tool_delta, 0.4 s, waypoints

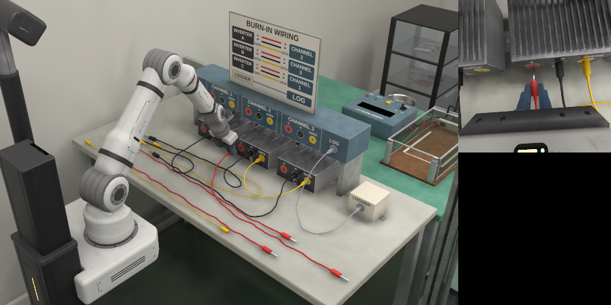R 4 1122 1810, 30 90 31, 71 0 -71, 14. Camera 1173, 0 53 85, 100 1 0

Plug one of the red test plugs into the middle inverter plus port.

R516500507500500500486
